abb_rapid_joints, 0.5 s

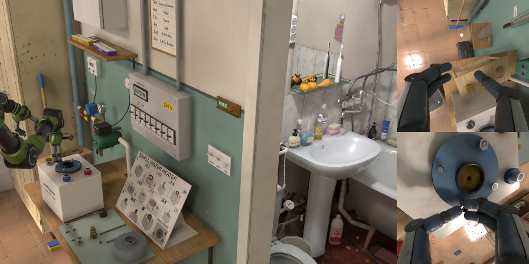R joints -39 31 71 8 -81 161, 524 137 231, -17 -26 -95, -50 -81 31, 2, tips 0 -10 129, 12 8 131, -12 8 131. L joints 33 6 111 37 -75 121, 551 440 296, 31 14 -94, 87 -44 22, 42, tips 0 30 146, 12 -28 146, -12 -29 147. Torso joints 816. Base. Camera -408 -1610 1207, 68 62 -40, 67 -74 1
T_ROB_R: MoveAbsJ [-38.8,30.9,70.6,7.8,-80.6,160.6], vmax, fine, tool0;
T_ROB_R: g_MoveTo 1.7;
T_ROB_R: Set_thumb [0.0,-10.3,129.1];
T_ROB_R: Set_index [11.5,8.4,130.7];
T_ROB_R: Set_middle [-11.5,8.5,130.7];
T_ROB_L: MoveAbsJ [32.8,6.1,111.0,36.8,-75.3,120.7], vmax, fine, tool0;
T_ROB_L: g_MoveTo 41.6;
T_ROB_L: Set_thumb [0.0,30.0,145.6];
T_ROB_L: Set_index [11.5,-28.5,146.4];
T_ROB_L: Set_middle [-11.5,-28.9,146.6];
Set_torso [816.1];
Set_base [0.0,0.0,0.0];

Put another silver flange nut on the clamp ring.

T_ROB_R: MoveAbsJ [-38.8,30.9,69.8,7.8,-79.9,160.5], vmax, fine, tool0;
T_ROB_R: g_MoveTo 3.9;
T_ROB_R: Set_thumb [0.0,-12.4,129.1];
T_ROB_R: Set_index [11.5,9.9,130.7];
T_ROB_R: Set_middle [-11.5,10.0,130.9];
T_ROB_L: g_MoveTo 42.0;
T_ROB_L: Set_thumb [0.0,29.9,145.0];
T_ROB_L: Set_index [11.5,-28.7,146.4];
T_ROB_L: Set_middle [-11.5,-29.0,146.7];
Set_base [0.0,-0.1,0.0];
